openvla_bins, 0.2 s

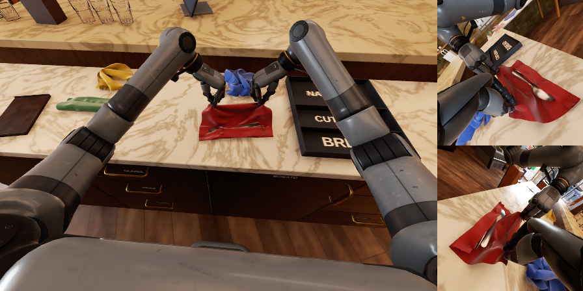R 153 -162 634, 2 55 83, -100 8 -3, 0, tips 16 39 124, 24 51 125, 6 50 125, -13 47 121. L -19 -157 631, -1 54 84, -100 -5 2, 0, tips 13 -44 124, 24 -51 125, 6 -51 126, -13 -48 121. Base. Head 5 56. Camera 510, 0 -56 -83

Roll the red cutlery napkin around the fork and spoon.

127 134 119 133 129 129 0 128 128 128 128 128 128 128 128 128 128 128 128 128 134 119 133 129 127 0 128 128 128 128 128 128 128 128 128 128 128 128 128 128 128 128 128
